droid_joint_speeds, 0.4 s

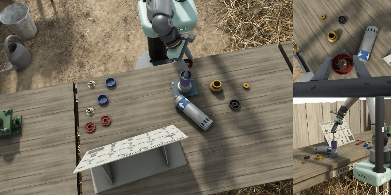R joints 7 10 -1 112 36 52 91, 520 37 235, 26 43 -87, 86 -51 0, 49. Torso joints 464. Base. Camera 1102 -170 1124, -45 1 -89, 17 98 -8

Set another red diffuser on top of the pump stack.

[0.01, 0.07, 0.01, 0.09, 0.08, -0.13, -0.12, 0.69, 0.000, 0.000, 0.000, 0.000]
